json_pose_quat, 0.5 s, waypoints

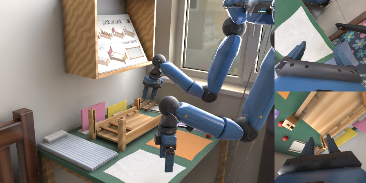R 473 -367 895, 20 -16 -97, 95 28 15, 42. L 486 219 831, 0 0 -100, 0 100 0, 94. Base. Camera 706 1154 1399, -11 -95 -29, -99 10 2
{"right": {"position": [0.473, -0.367, 0.895], "rotation": [0.132, 0.599, 0.790, -0.004], "gripper": 0.042}, "left": {"position": [0.486, 0.219, 0.831], "rotation": [0.000, 0.000, -1.000, 0.000], "gripper": 0.094}, "base": [0.000, 0.000, 0.000]}

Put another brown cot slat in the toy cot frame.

{"right": {"position": [0.384, -0.510, 0.864], "rotation": [0.093, 0.805, 0.586, 0.019]}}
